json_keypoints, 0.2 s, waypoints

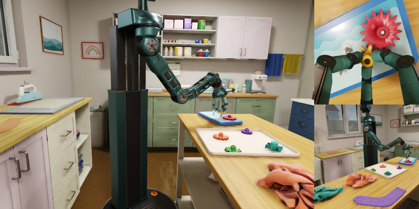R 226 530 83, 17 12 -98, 18 -98 -9, 14, tips 0 -15 151, 15 8 151, -12 7 149. Base. Camera 899 -632 351, -75 64 -19, 65 76 2
{"arm": {"points": [205.7, 514.7, 200.5, 223.3, 546.4, 84.8, 229.4, 512.6, 81.6], "thumb": [0.0, -15.3, 150.7], "index": [14.6, 8.4, 151.1], "middle": [-12.5, 7.2, 149.5]}, "base": [0.0, 0.0, 0.000]}

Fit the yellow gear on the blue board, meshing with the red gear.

{"arm": {"points": [205.6, 513.1, 201.0, 224.2, 537.9, 84.7, 227.8, 518.4, 82.8], "thumb": [0.0, 1.3, 142.0], "index": [-10.4, -9.5, 132.1], "middle": [9.5, -5.8, 133.5]}, "base": [0.1, 0.0, 0.000]}
